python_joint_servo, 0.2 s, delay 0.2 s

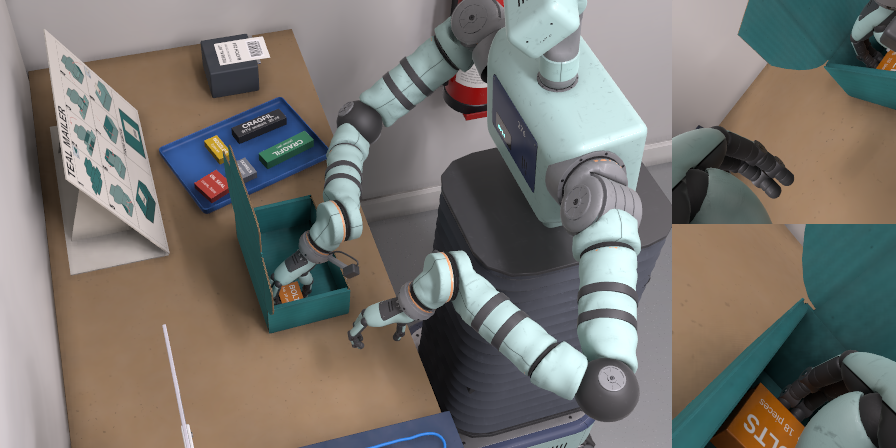R joints 59 12 -54 85 47 -104 99, 533 41 822, -1 0 -100, 100 1 -1, 37, tips 13 14 104, 18 63 105, 4 64 105. L joints 40 77 -34 136 75 -86 83, 432 239 932, 0 0 -100, -98 18 0, 50, tips 13 -9 104, 18 -70 106, 3 -71 105. Torso joints 229. Base. Camera 792 1074 2307, -20 -61 -77, -96 29 2
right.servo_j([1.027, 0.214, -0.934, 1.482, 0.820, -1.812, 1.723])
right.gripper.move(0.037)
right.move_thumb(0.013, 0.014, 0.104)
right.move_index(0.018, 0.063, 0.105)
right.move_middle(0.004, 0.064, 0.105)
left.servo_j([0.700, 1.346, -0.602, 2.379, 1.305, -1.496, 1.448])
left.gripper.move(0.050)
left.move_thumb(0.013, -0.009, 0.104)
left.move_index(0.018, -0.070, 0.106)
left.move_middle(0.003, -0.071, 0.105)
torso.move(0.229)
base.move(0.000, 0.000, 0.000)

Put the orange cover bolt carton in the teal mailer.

right.servo_j([1.023, 0.215, -0.935, 1.481, 0.818, -1.809, 1.722])
right.gripper.move(0.044)
right.move_thumb(0.013, 0.010, 0.105)
right.move_index(0.018, 0.067, 0.105)
right.move_middle(0.003, 0.067, 0.106)
left.move_index(0.018, -0.070, 0.105)
